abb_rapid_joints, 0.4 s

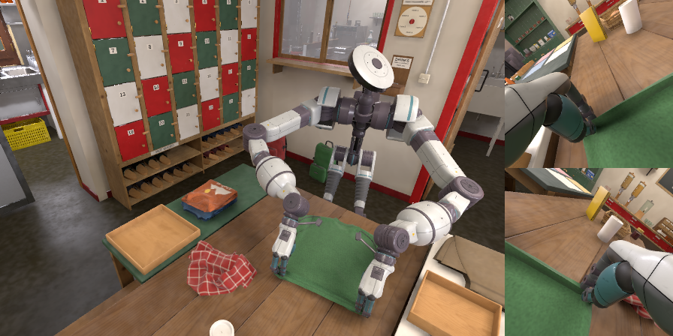R joints 114 37 -96 84 39 -59 74, 945 -171 29, 14 -2 -99, 98 -15 14, 0, tips 21 46 154, 32 63 155, 6 62 154. L joints 101 30 -73 73 43 -53 41, 989 124 30, 13 -2 -99, -98 14 -13, 0, tips 20 -46 153, 30 -64 155, 6 -65 154. Torso joints 349. Base. Camera 1667 -10 902, -80 -32 -51, -38 93 2
T_ROB_R: MoveAbsJ [113.6,36.6,-95.7,84.1,39.5,-58.8,74.4], vmax, fine, tool0;
T_ROB_R: g_MoveTo 0.0;
T_ROB_R: Set_thumb [21.2,46.4,154.2];
T_ROB_R: Set_index [31.8,63.3,155.2];
T_ROB_R: Set_middle [6.2,62.1,154.3];
T_ROB_L: MoveAbsJ [101.1,30.5,-73.0,73.4,43.1,-53.1,41.2], vmax, fine, tool0;
T_ROB_L: g_MoveTo 0.0;
T_ROB_L: Set_thumb [20.4,-45.7,153.3];
T_ROB_L: Set_index [29.8,-64.3,155.2];
T_ROB_L: Set_middle [6.2,-64.6,153.6];
Set_torso [349.2];
Set_base [0.0,0.0,0.0];

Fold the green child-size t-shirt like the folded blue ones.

T_ROB_R: Set_thumb [23.8,69.5,146.4];
T_ROB_R: Set_index [29.2,48.2,149.4];
T_ROB_R: Set_middle [6.6,57.2,151.9];
T_ROB_L: MoveAbsJ [101.9,29.1,-73.1,70.6,46.5,-54.8,38.5], vmax, fine, tool0;
T_ROB_L: g_MoveTo 42.7;
T_ROB_L: Set_thumb [21.5,-26.4,153.2];
T_ROB_L: Set_index [29.9,-89.3,155.3];
T_ROB_L: Set_middle [5.6,-89.8,154.3];
